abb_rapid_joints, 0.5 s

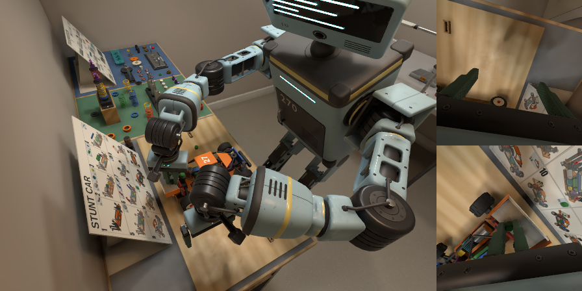R joints 113 -7 -84 40 -96 92 -14, 622 16 132, 1 0 -100, 87 -49 0, 15. L joints 117 34 -89 77 92 -93 -47, 595 228 157, 0 0 -100, 100 0 0, 110. Torso joints 424. Base. Camera 709 437 742, -35 -59 -73, -88 48 4
T_ROB_R: MoveAbsJ [113.0,-6.5,-84.2,39.7,-95.9,92.0,-14.4], vmax, fine, tool0;
T_ROB_R: g_MoveTo 14.7;
T_ROB_L: MoveAbsJ [117.3,34.4,-89.2,77.1,91.6,-92.6,-47.1], vmax, fine, tool0;
T_ROB_L: g_MoveTo 109.9;
Set_torso [423.8];
Set_base [0.0,0.0,0.0];

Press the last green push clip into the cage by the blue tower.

T_ROB_R: MoveAbsJ [113.9,-6.7,-83.9,39.4,-95.4,92.9,-14.5], vmax, fine, tool0;
T_ROB_R: g_MoveTo 24.7;
T_ROB_L: MoveAbsJ [117.2,34.4,-89.2,77.2,91.6,-92.6,-47.1], vmax, fine, tool0;
Set_base [0.1,0.0,0.0];
